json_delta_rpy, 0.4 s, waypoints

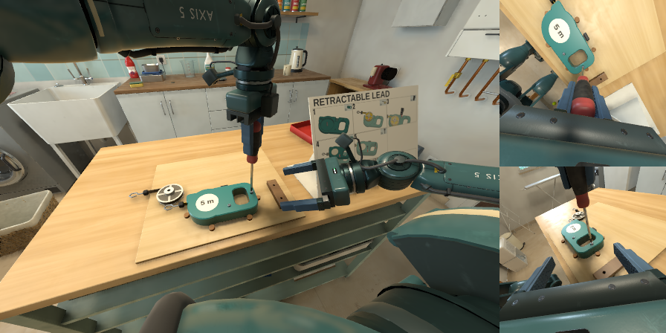R 338 -225 107, 51 77 -39, 83 -56 -1, 110. L 406 -161 200, 0 1 -100, 60 -80 -1, 29. Base. Camera 109 -33 395, 73 -30 -62, -38 -93 0

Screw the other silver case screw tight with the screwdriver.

{"right": {"position": {"x": -0.1, "y": 0.1, "z": 0.0}}, "left": {"position": {"x": 0.9, "y": 0.2, "z": -8.5}, "rotation": {"roll": 0.0, "pitch": 0.2, "yaw": 22.9}, "grip": 0.00}}
